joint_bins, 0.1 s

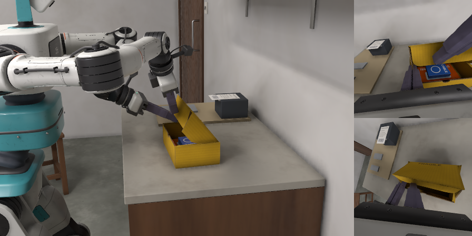R joints 97 40 -90 107 -86 62 63, 493 -42 984, 23 45 -86, 12 -89 -44, 0. L joints 93 11 -114 120 -154 100 122, 503 29 933, 88 6 -48, 8 -100 1, 2. Torso joints 337. Base. Camera 342 -1226 1337, 13 94 -31, 99 -14 -2

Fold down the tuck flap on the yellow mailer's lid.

127 128 127 127 123 125 128 0 128 128 128 128 128 128 128 0 128 128 128 128
